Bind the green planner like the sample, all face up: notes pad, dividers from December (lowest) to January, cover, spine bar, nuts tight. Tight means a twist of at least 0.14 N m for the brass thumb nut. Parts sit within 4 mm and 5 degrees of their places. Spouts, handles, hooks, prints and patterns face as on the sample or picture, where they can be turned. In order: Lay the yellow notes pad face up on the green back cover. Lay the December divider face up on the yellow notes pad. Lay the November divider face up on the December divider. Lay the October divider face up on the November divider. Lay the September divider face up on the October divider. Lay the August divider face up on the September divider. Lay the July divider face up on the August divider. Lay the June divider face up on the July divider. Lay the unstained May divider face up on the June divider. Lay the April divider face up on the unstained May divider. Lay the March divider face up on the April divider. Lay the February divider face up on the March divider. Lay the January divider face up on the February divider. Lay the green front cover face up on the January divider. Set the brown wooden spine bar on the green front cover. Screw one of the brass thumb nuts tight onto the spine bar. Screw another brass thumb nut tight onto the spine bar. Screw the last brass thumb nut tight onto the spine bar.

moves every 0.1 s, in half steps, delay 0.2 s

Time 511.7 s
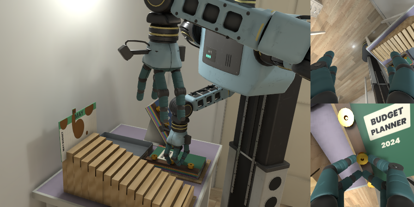C519 R528650510500600500565500576019t519483631i519518631m481506627r481492627e589571550 L504555403500600500461500592112t519566631i519434631m481434631r481566631e569518367

Ri499488496r500501500
Ri499488496
Rt500504499i499494498m500500499
R501498502500502500500t500501500i500500499m500500499r500500499
R502498506500486500500t500498500i500502500m500502500r500498500
R505500509500458500500t500496500i500504500m500504501r500495500
R506500513500424500500t500493500i500507500m500512502r500490502e467514571
R506500517500392500500i500505500m500513503r500489503e448518594
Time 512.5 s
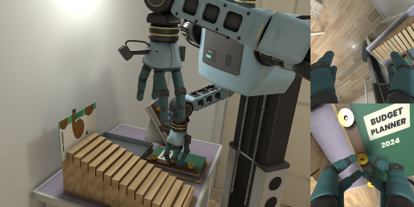C519 R528650510500600500564500577021t519482632i519519631m481507627r481491627e589571550 L504555403500600500461500592112t519566631i519434631m481434631r481566631e569518367

R505500521500372500500t500497500m500512503r500490503e430518609
R502500525500362500500m500508502r500493502e415516610
R498500524500360500500m500505501r500495501e405512603
R493500522499360498500e394508592
